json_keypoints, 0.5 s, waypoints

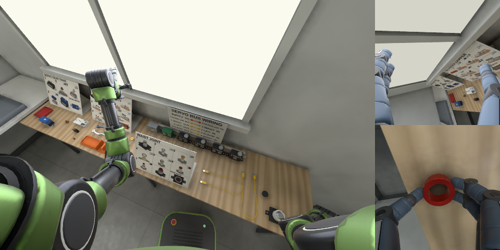R 205 -690 752, 0 1 -100, 35 94 1, 37, tips 0 -27 145, 12 27 147, -12 27 147. L 695 443 1285, 86 31 -41, -38 -14 -91, 126, tips 0 75 145, 12 -74 147, -12 -74 147. Base. Camera 107 6 1781, 59 6 -81, 11 -99 0
{"right": {"points": [204.7, -691.6, 872.5, 194.9, -716.6, 752.1, 214.5, -663.3, 752.8], "thumb": [0.0, -26.7, 144.5], "index": [11.5, 27.4, 146.5], "middle": [-11.5, 27.2, 146.8]}, "left": {"points": [592.1, 405.4, 1333.7, 667.2, 432.9, 1218.2, 722.9, 453.3, 1351.7], "thumb": [0.0, 75.2, 145.4], "index": [11.5, -74.1, 146.5], "middle": [-11.5, -74.1, 146.5]}, "base": [0.0, 0.0, 0.000]}

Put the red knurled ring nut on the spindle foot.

{"right": {"points": [207.0, -680.7, 918.9, 202.0, -699.5, 798.7, 211.2, -658.4, 799.2], "thumb": [0.0, -4.9, 136.7], "index": [11.5, 7.5, 140.7], "middle": [-11.5, 7.3, 140.9]}, "left": {"points": [592.1, 405.6, 1333.7, 667.2, 433.0, 1218.2, 722.9, 453.6, 1351.7]}}
